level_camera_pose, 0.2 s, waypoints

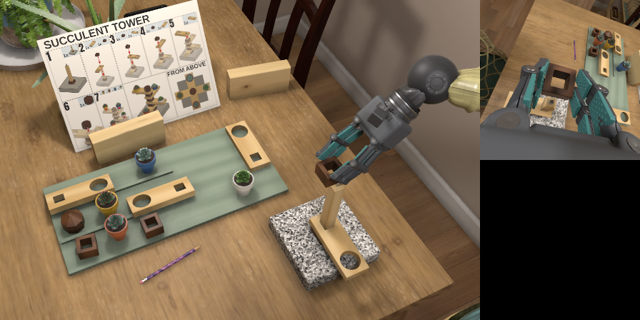R 202 814 650, -66 69 -30, -42 -1 91, 43. Camera 1123, 2 78 63, 100 -2 0
R551703412434569470458499591043

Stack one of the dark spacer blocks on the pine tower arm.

R555706415434569470458499591034
